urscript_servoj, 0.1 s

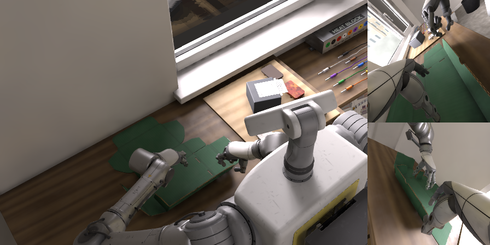R joints -6 31 -39 133 2 -56 23, 445 -132 862, 23 14 -96, 84 48 27, 16, tips 16 28 122, 18 74 123, 7 47 80, -11 44 72. L joints 46 39 -70 105 56 -43 -12, 577 26 838, 14 -2 -99, -15 99 -4, 104, tips 9 10 133, 26 -112 135, 7 -113 135, -11 -44 71. Torso joints 798. Base. Camera -392 584 2383, 55 -36 -75, -62 -78 -8
servoj([-0.1101, 0.5485, -0.6880, 2.3181, 0.0301, -0.9837, 0.4000]) # right
rq_move(215) # right
set_thumb([0.016, 0.028, 0.122]) # right
set_index([0.018, 0.074, 0.123]) # right
set_middle([0.007, 0.047, 0.080]) # right
set_ring([-0.011, 0.044, 0.072]) # right
servoj([0.8085, 0.6875, -1.2162, 1.8317, 0.9837, -0.7583, -0.2032]) # left
rq_move(0) # left
set_thumb([0.009, 0.010, 0.133]) # left
set_index([0.026, -0.112, 0.135]) # left
set_middle([0.007, -0.113, 0.135]) # left
set_ring([-0.011, -0.044, 0.071]) # left
set_torso([0.798])
set_base([0.000, 0.000, 0.0000])

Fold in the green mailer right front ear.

servoj([-0.1041, 0.5445, -0.6899, 2.3147, 0.0298, -0.9876, 0.4006]) # right
rq_move(216) # right
set_thumb([0.015, 0.028, 0.122]) # right
set_index([0.017, 0.074, 0.124]) # right
set_ring([-0.011, 0.043, 0.071]) # right
servoj([0.7245, 0.6493, -1.2252, 1.8252, 0.7233, -0.7438, -0.1610]) # left
set_thumb([0.008, 0.011, 0.133]) # left
set_ring([-0.011, -0.043, 0.070]) # left
set_base([0.000, 0.000, 0.0001])
